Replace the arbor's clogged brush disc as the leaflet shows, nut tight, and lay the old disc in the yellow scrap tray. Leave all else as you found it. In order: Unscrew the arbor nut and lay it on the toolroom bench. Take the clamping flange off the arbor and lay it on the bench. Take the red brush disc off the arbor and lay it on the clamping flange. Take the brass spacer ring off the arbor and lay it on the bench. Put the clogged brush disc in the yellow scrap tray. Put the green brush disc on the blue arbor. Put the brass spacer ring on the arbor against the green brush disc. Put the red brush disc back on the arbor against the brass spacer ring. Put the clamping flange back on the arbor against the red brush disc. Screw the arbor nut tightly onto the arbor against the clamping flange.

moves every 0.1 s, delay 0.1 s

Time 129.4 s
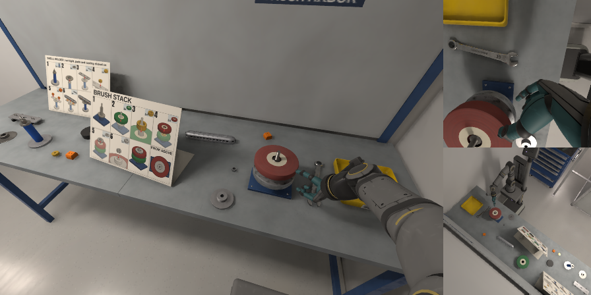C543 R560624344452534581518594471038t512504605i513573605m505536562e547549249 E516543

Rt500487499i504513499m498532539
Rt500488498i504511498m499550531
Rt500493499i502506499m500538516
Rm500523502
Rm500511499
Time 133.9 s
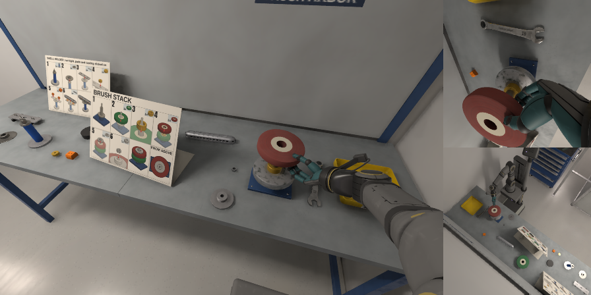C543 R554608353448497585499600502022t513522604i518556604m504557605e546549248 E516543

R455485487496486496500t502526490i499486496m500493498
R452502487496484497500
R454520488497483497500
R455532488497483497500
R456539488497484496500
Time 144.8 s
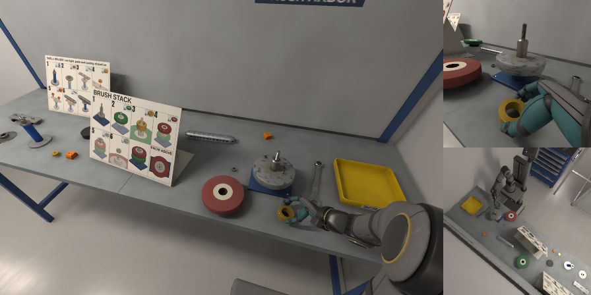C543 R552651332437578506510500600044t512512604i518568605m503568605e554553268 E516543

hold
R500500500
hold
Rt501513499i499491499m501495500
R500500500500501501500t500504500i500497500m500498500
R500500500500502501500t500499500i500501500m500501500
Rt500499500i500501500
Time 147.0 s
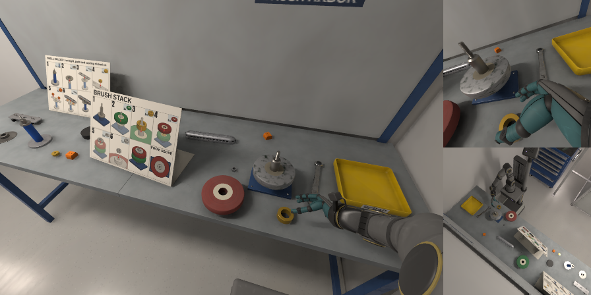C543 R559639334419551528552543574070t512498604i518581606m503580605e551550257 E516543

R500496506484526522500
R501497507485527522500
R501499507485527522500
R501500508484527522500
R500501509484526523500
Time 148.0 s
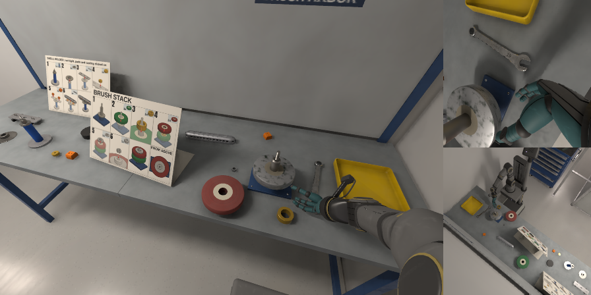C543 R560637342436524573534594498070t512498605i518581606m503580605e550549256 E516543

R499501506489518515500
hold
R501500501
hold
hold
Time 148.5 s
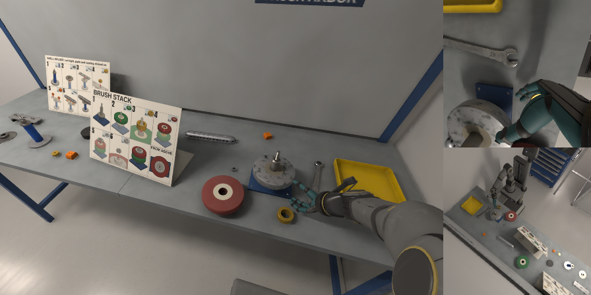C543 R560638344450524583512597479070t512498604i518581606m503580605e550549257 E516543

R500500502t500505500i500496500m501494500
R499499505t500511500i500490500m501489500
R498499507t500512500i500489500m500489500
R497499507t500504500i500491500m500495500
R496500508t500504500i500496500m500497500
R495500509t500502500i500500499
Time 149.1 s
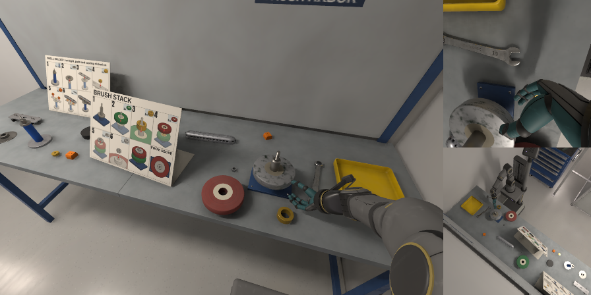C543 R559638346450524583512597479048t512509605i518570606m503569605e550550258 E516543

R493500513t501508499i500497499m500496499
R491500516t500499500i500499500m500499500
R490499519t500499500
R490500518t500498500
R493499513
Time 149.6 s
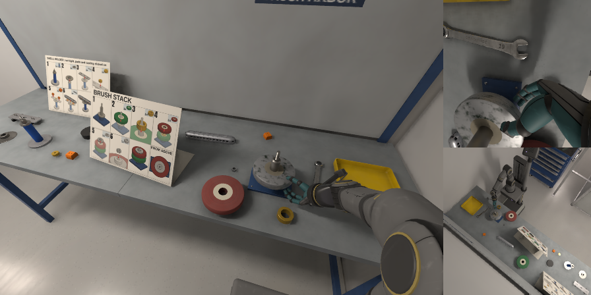C543 R555638353450524583512597479044t513511604i518567605m504567605e550551263 E516543

hold
R500499502
hold
hold
R501500500501500501500t500506500i500494500m500494500
R501501500502500501500t500511500i500489500m500489500
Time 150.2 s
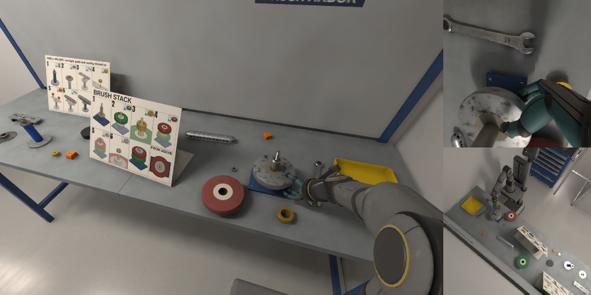C543 R554637355450524583512597479044t513511604i518567605m504567605e550551264 E516543

R501501500503500502500t500512500i500488500m500488500
R500501500503500502500t500511500i500494500
R500501501503500502500t500500499i500498499m500500499
R499501501503500502500t501509497i500493497m500498498
R500502501504500502500t502519493i500486495m500494497
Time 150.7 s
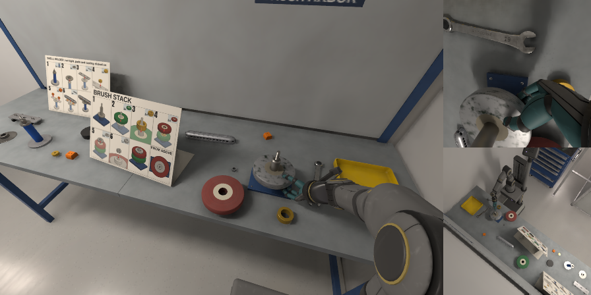C543 R554638355450520584510598483025t513520605i518558606m503558606e550551264 E516543

R500501500505500503500t502523492i499484495m500492497
R500502499507500505500t502523492i499483495m500490497
R501501499509500506500t502523492i499483495
R501501499511500506500
R501499499512500507500t502524491m501492498
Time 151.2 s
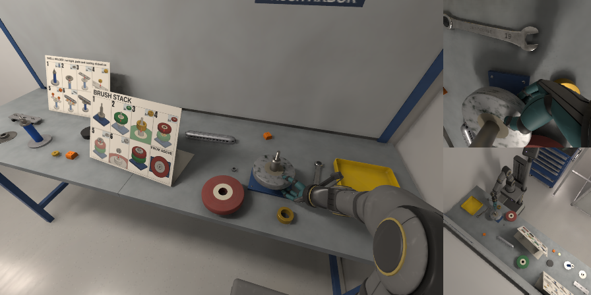C543 R554638355449510585505599491022t513521604i517556605m503557604e551551266 E516543

R501499499512500507500
R502497499512500507500
R502489499509500505500
R502477500
R501463500501500501500
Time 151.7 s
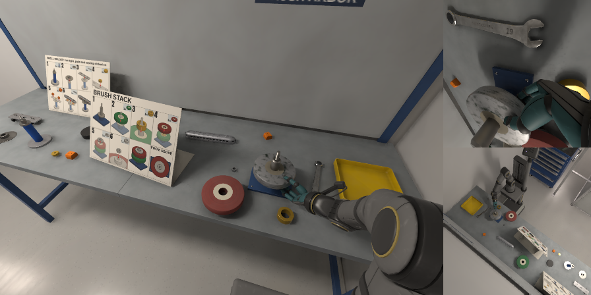C543 R554637354449492585496600507022t513521604i517556605m504557605e553553269 E516543

R501454500498500499500
R500448499497500498500
R500446499497500498500
R501446500497500498500
R504448500497500498500
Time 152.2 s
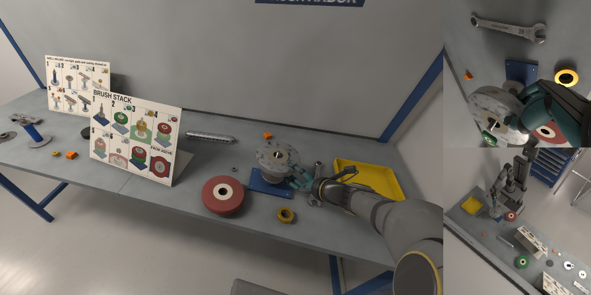C543 R554619354449495586498600504022t513521604i517556605m504557605e549549254 E516543

R520456500496503498500
R537467499495505499500
R553485499495507499500
R559500499495507499500
R561510499495508498500
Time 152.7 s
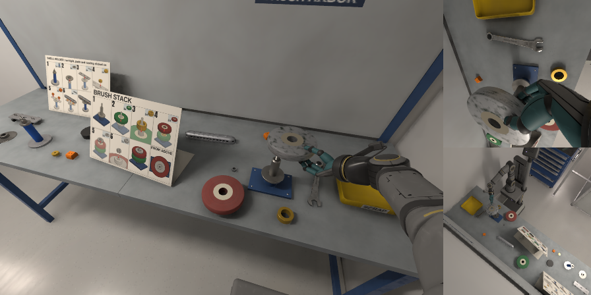C543 R567602354453503588501600497022t513522604i517556605m504557605e548549250 E516543

R561513499495508498500
R561514498496508498500
R561514498496508498500
R561514498496508498500
R561514499495508498500
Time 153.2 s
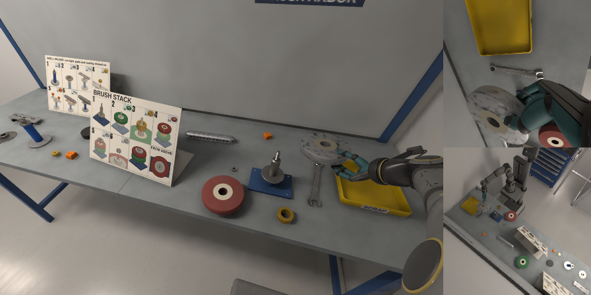C543 R593609354464512592503599489022t513522604i517556605m504557605e555551261 E516543

R561515499495508498500
R561515499495508498500
R560514498495508498500
R560514498495508498500
R560514498496508498500
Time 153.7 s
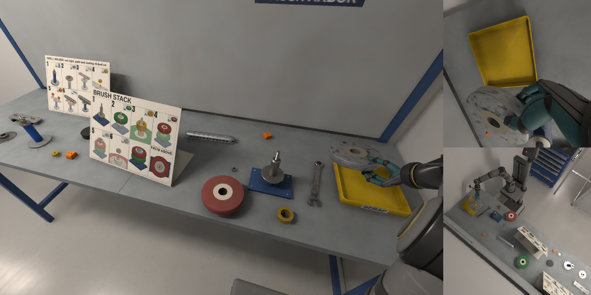C543 R617615353474520594504598481022t513522604i517556605m504557605e564556271 E516543

R557513499496508498500
R540509499
R520504499
hold
R500498500501501500500
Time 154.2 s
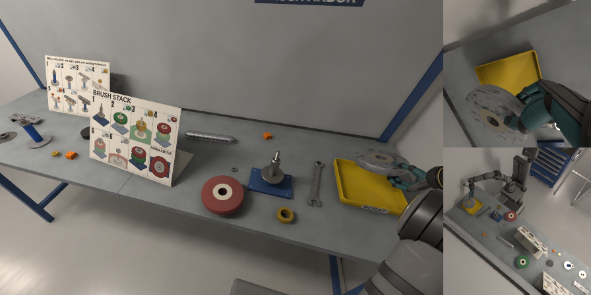C543 R638620352483526595504596474022t513522604i517556605m504557605e574564279 E516543

hold
R500499500
hold
hold
hold
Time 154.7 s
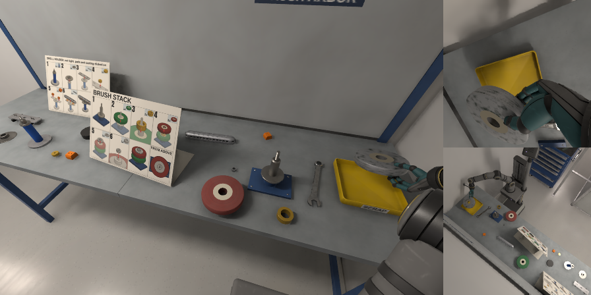C543 R638620353484526595504597474022t513522604i517556605m504557605e574564279 E516543

R499499500
hold
hold
hold
hold
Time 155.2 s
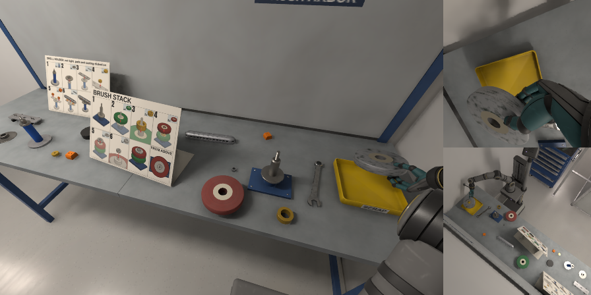C543 R638620353484526595504597474022t513522604i517556605m504557605e574564279 E516543

R499517502499500500500
R498534505498500499500
R498543506497500500500
R499537505498500499500
R500528502
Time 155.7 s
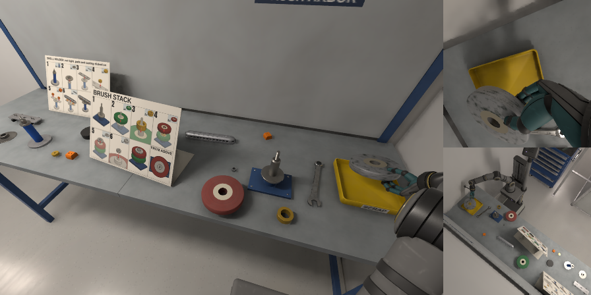C543 R637631354483529594505596472022t513522604i517556605m504557605e576567282 E516543

R500523501
R500519500e502507507
R500517500e502506507
R500511500e501504505
Re501501501
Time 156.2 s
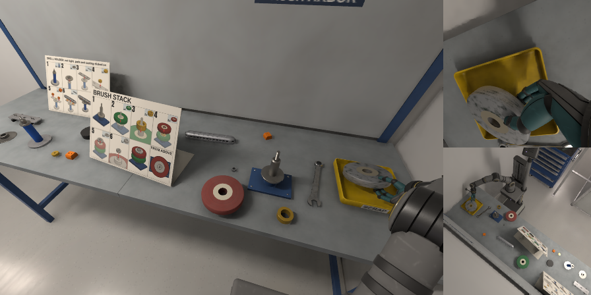C543 R637641355484530594505596471022t513522604i517556605m504557605e577570284 E516543

hold
hold
R500500500499500500500t502519494i500488497m500494498
R500500500497500500500t501507498i500496499m500498499
R499501501495500499500t500499500i500501500m500501500
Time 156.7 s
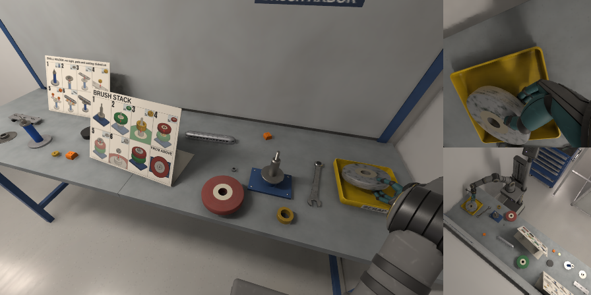C543 R637642355484530594505595470023t513522604i518557605m504557605e577570285 E516543

R499501503492500499500t500498500m500501500
R499503505489500498500t500498500i500501500m500501500
R499505507485500498500t500498500i500501500m500502500
R499506508483500497500t500494500i500505500m500505500
R498505508482500497500t500489500i500512499m500511499
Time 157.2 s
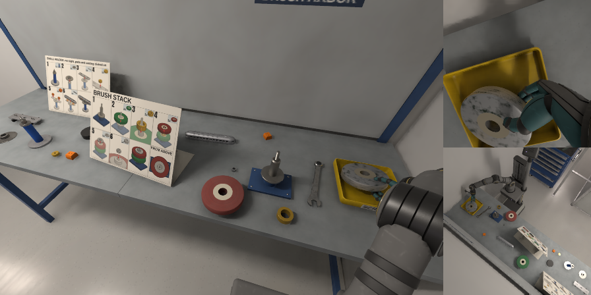C543 R637644356485547587508588454031t513518604i518562605m504562605e575574289 E516543

R498505506483500497500t500487500i500517499m500516499
R499504503484500497500i500515499m499515499
R501503496485501497500i500510499m499505500
R501501490486501497500m500498500
R502502486487500498500i500503500
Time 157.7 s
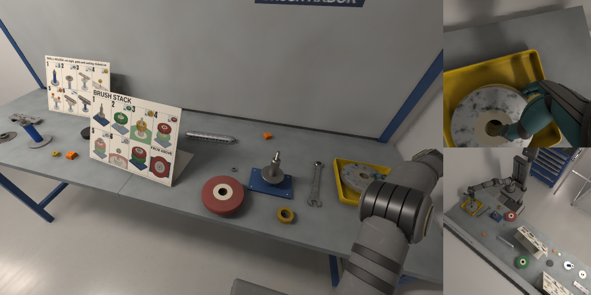C543 R637646356488567573511574434059t513505604i518578604m503577605e574579295 E516543

R502500485488500498500i500502500
R502488487491500499500i500501500m500497500
R501474490495499499500i500501500
R499464494498496499500i500497501
R496463497499492499500i500495501
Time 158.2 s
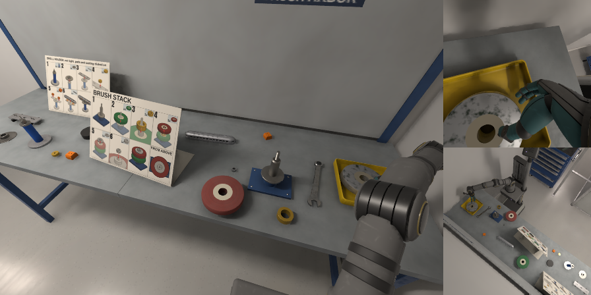C543 R637642351489575565513566426059t513505604i518579605m504573605e573579295 E516543

R490469504499482498500i500495500m500501500
R484476510499471496500i500497500
R479483515499462495500
R477486517499458495500
R477487516499457495500
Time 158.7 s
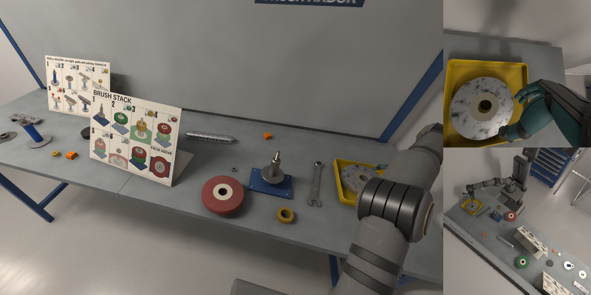C543 R631631354470577556542563435056t513505604i518574605m504574605e571575293 E516543

R476487514499457495500
R477487512499457494500
R477488511498457494500
R479487510498457494500
R480487508497457494500
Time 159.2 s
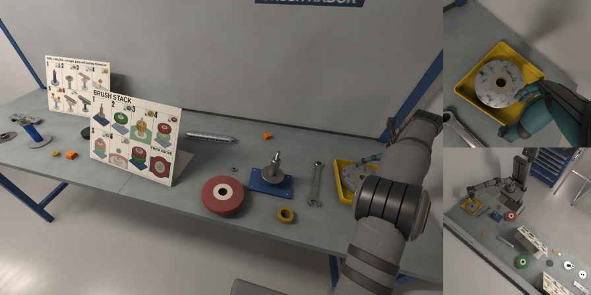C543 R620625358449582527578557474056t513505604i518574605m504574605e568573293 E516543

R481487507497457493500
R482487505496457493500
R484487504496458493500
R485486503495458493500
R487486502494458492500
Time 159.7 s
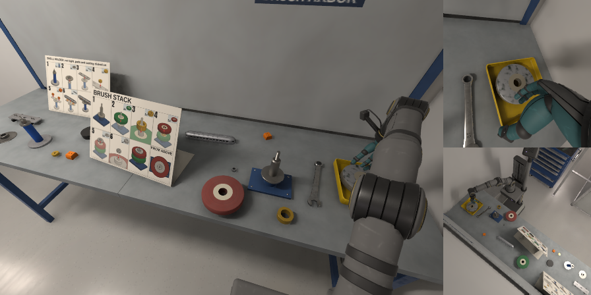C543 R612620360453587490584548525056t513505604i518574605m504574605e566572293 E516543

R488486502494457492500
R490486501493458492500
R492486501493458492500
R494485500492458491500
R495486500492458491500
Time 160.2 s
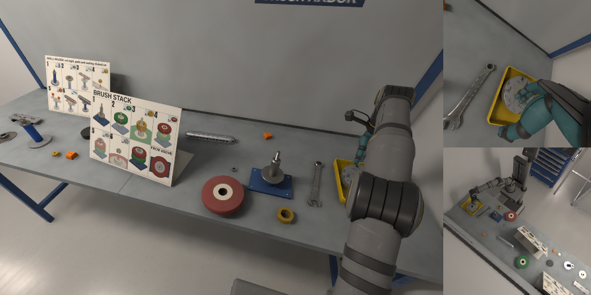C543 R609614359481589459559544567056t513505604i518574605m504574605e564571293 E516543

R497485500491458491500
R498485500490459491500
R500484500489459490500
R501484500488460490500
R502483501487460489500
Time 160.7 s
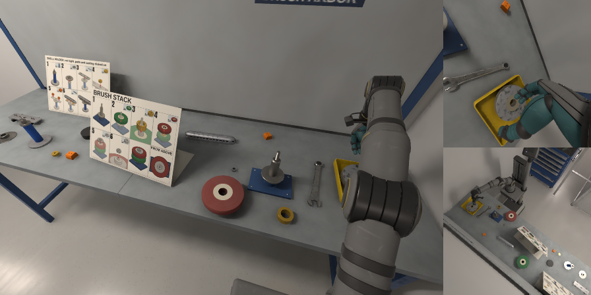C543 R609607359524582447517550585056t513505604i518574605m504574605e561570293 E516543

R503482501487460489500
R504482502486460489500
R505482501485461489500
R506482502483461489500
R507482502482462488500
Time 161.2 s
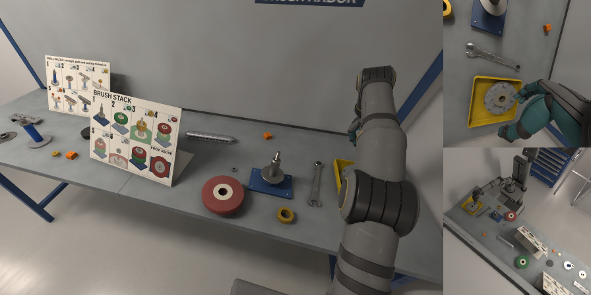C543 R612598360568562462475569568056t513505604i518574605m504574605e559568292 E516543

R508482503481462488500
R509482503481463488500
R510482503480464488500
R510482503479464488500
R511483503477465488500
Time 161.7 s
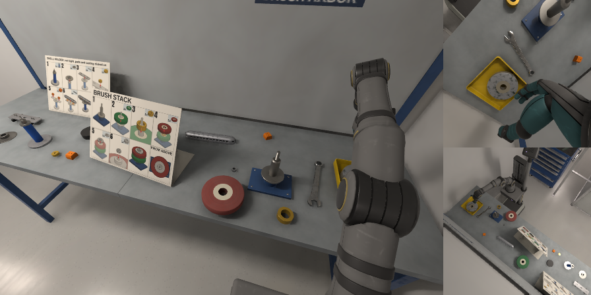C543 R616591362590543489463587531056t513505604i518574605m504574605e558568292 E516543

R511484503478467489500
R508489502484477492500
hold
hold
hold
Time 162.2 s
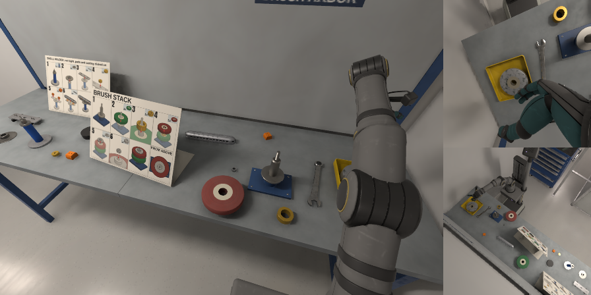C543 R619585364594531514469595496056t513505604i518574605m504574605e558567291 E516543

R501499500500500500500
B500502500
B501506500
B501511500
R499500500 B502517500
R499500500 B502521500
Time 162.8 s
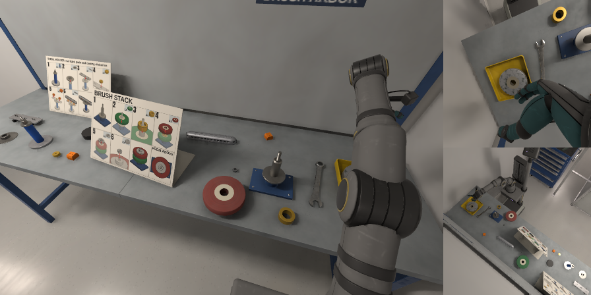C543 R619585364594531514469595496056t513505604i518574605m504574605e557567292 E516543

B502526500
B503530500
B503536500
B504540500
B504544500
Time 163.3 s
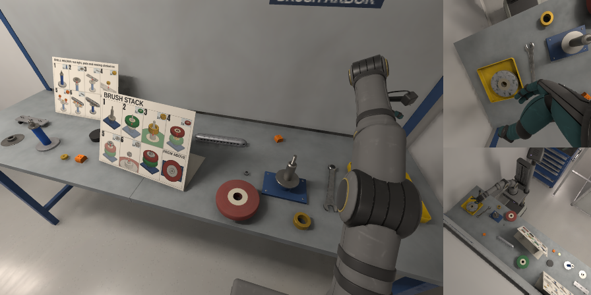C543 R619585364594531514469595496056t513505604i518574605m504574605e557567291 E516543

B505548499
B505552499
B505556500
B506559500
B506562500
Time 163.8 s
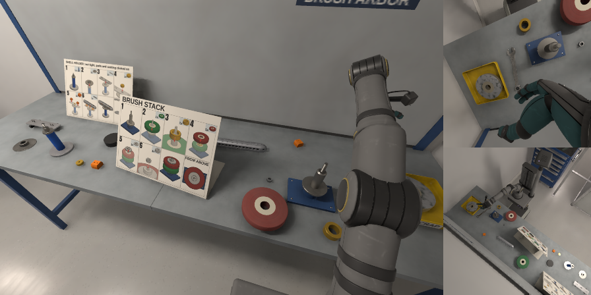C543 R619585364594531514469595496056t513505604i518574605m504574605e558567291 E516543

B506566500
B506569500
B507571499
B508573499
B508576500
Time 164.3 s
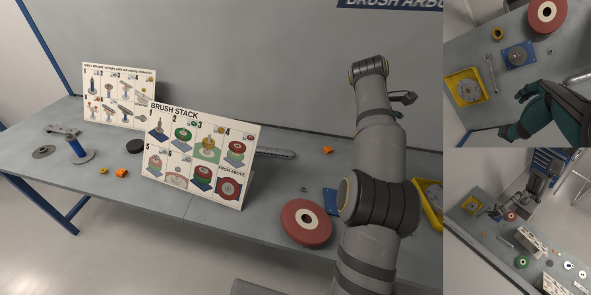C543 R619585364594531514469595496056t513505604i518574605m504574605e558567291 E516543

B507578500
B507579500
B508580500
B508581500
B508582499
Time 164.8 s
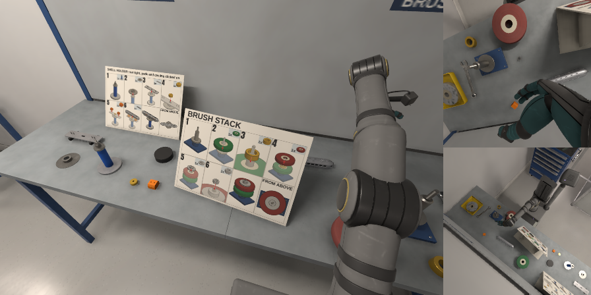C543 R619585364594531514469595496056t513505604i518574605m504574605e558567291 E516543

B508582499
B508583500
B508582500
B508582500
B508580500
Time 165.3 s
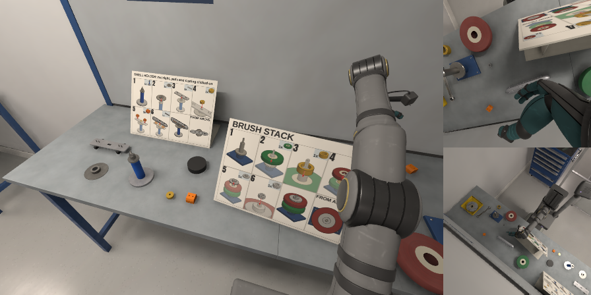C543 R619585364594531514469595496056t513505604i518574605m504574605e558567291 E516543

B507580500
B507578499
B507576499
B507574500
B507572500
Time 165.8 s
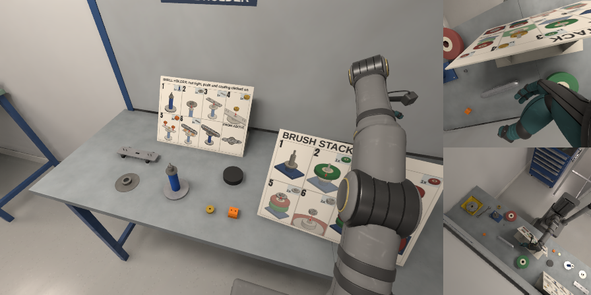C543 R619585364594531514469595496056t513505604i518574605m504574605e558567291 E516543

B507570500
B507567500
B506564500
B506560499
B505557499
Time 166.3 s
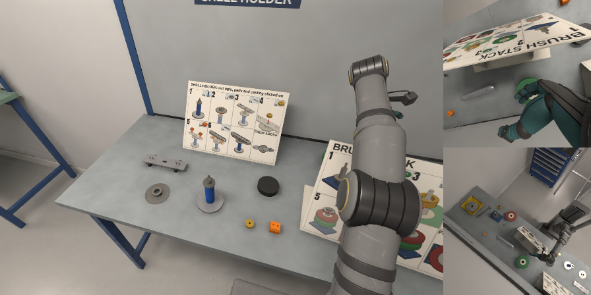C543 R619585364594531514469595496056t513505604i518574605m504574605e558567291 E516543

B505553500
B505549500
B505545500
B504541500
B503537500
